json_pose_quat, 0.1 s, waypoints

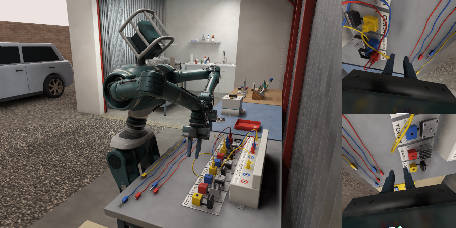R 393 -206 145, 1 -33 -94, 100 0 1, 24. L 344 194 128, 1 34 -94, -100 -2 -1, 24. Base. Camera 695 -1114 603, -39 88 -28, 91 41 1
{"right": {"position": [0.393, -0.206, 0.145], "rotation": [0.122, 0.696, 0.698, -0.117], "gripper": 0.024}, "left": {"position": [0.344, 0.194, 0.128], "rotation": [0.125, -0.703, 0.690, 0.119], "gripper": 0.024}, "base": [0.000, 0.000, 0.000]}

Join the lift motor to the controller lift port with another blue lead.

{"right": {"position": [0.359, -0.211, 0.128], "rotation": [0.176, 0.683, 0.687, -0.174], "gripper": 0.023}, "left": {"position": [0.327, 0.232, 0.117], "rotation": [0.179, -0.690, 0.678, 0.179]}, "base": [-0.001, 0.000, 0.000]}
